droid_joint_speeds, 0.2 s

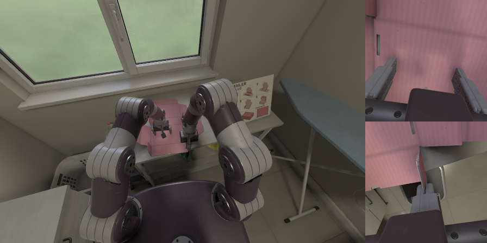R joints -16 23 30 106 4 26 13, 372 -96 65, -8 1 -100, -2 -100 -1, 2. L joints -17 46 22 79 -5 25 21, 521 53 17, 14 0 -99, -3 -100 0, 94. Torso joints 638. Base. Camera 16 -11 758, 61 -9 -78, -14 -99 0

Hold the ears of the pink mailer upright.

[0.03, 0.00, -0.11, -0.11, -0.02, 0.19, -0.03, 0.96, 0.00, -0.01, 0.00, 0.01, -0.01, -0.01, 0.01, 0.00, 0.000, 0.000, 0.000, 0.00]
